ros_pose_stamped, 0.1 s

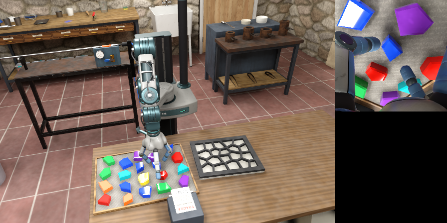R 499 -118 861, -1 0 -100, 9 100 0, 54, tips 0 -36 157, 124 0 138, 0 37 157, -124 0 138. Base. Camera 1409 -202 1729, -82 14 -55, 20 98 -5
pose: {position: {x: 0.4993, y: -0.1177, z: 0.8608}, orientation: {x: -0.043, y: -0.999, z: -0.001, w: 0.003}}
gripper: {position: 0.0544}
thumb: {thumb_x: 0.0000, thumb_y: -0.0364, thumb_z: 0.1574}
index: {index_x: 0.1238, index_y: 0.0000, index_z: 0.1383}
middle: {middle_x: 0.0000, middle_y: 0.0369, middle_z: 0.1570}
ring: {ring_x: -0.1239, ring_y: 0.0000, ring_z: 0.1383}
base: {forward: 0.0000, left: 0.0000, turn_left: 0.000}

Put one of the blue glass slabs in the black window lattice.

pose: {position: {x: 0.4991, y: -0.1180, z: 0.8556}, orientation: {x: -0.043, y: -0.999, z: 0.000, w: 0.002}}
gripper: {position: 0.0547}
index: {index_x: 0.1232, index_y: 0.0000, index_z: 0.1384}
middle: {middle_x: 0.0000, middle_y: 0.0373, middle_z: 0.1572}
ring: {ring_x: -0.1232, ring_y: 0.0000, ring_z: 0.1384}
base: {forward: 0.0001, left: 0.0000, turn_left: 0.000}
